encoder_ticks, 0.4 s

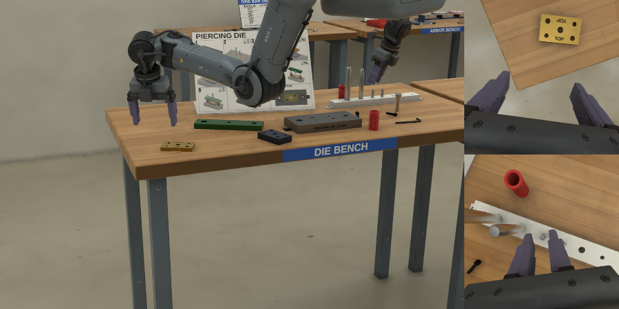R joints 47 82 -88 60 -28 19 -98, 384 -745 94, 37 -2 -93, -4 -100 0, 24. L joints 22 -8 -2 82 41 -99 83, 559 177 117, 11 -22 -97, -88 -48 1, 94. Torso joints 610. Base. Camera -628 1274 566, 61 -73 -32, -77 -64 -1
2582,2987,1045,2732,1725,2263,928,24,2295,1957,2021,2979,2519,925,2993,94,610,0,0,2048

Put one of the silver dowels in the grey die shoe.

2546,2897,1034,2615,1769,2295,932,24,2295,1956,2021,2979,2519,925,2993,94,610,0,0,2048
